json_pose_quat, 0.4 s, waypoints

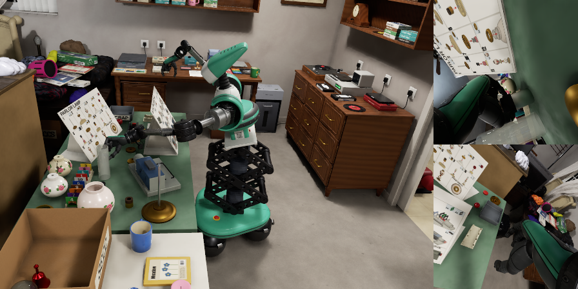R 478 -323 1045, -1 0 -100, 100 0 -1, 40, tips 15 9 124, 15 84 125, 7 44 74, -10 40 66, -22 39 59. L 684 392 806, 31 85 -42, -94 34 -1, 24, tips 15 -20 124, 14 -73 125, 6 -45 63, -10 -43 56, -22 -42 51. Base. Camera 137 1870 1701, -1 -89 -46, -100 -3 8
{"right": {"position": [0.478, -0.323, 1.045], "rotation": [0.004, -0.706, -0.708, 0.005], "gripper": 0.040, "thumb": [0.015, 0.009, 0.124], "index": [0.015, 0.084, 0.125], "middle": [0.007, 0.044, 0.074], "ring": [-0.010, 0.040, 0.066], "little": [-0.022, 0.039, 0.059]}, "left": {"position": [0.684, 0.392, 0.806], "rotation": [0.443, -0.486, 0.688, 0.307], "gripper": 0.024, "thumb": [0.015, -0.020, 0.124], "index": [0.014, -0.073, 0.125], "middle": [0.006, -0.045, 0.063], "ring": [-0.010, -0.043, 0.056], "little": [-0.022, -0.042, 0.051]}, "base": [0.000, 0.000, 0.000]}

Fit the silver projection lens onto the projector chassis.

{"right": {"position": [0.478, -0.323, 1.046], "rotation": [0.004, -0.706, -0.708, 0.004], "gripper": 0.039, "index": [0.015, 0.085, 0.125], "middle": [0.007, 0.044, 0.073]}, "left": {"position": [0.684, 0.391, 0.825], "rotation": [0.434, -0.470, 0.703, 0.313], "gripper": 0.009, "thumb": [0.018, -0.049, 0.115], "index": [0.019, -0.043, 0.115], "middle": [0.006, -0.045, 0.064], "ring": [-0.010, -0.043, 0.055]}}
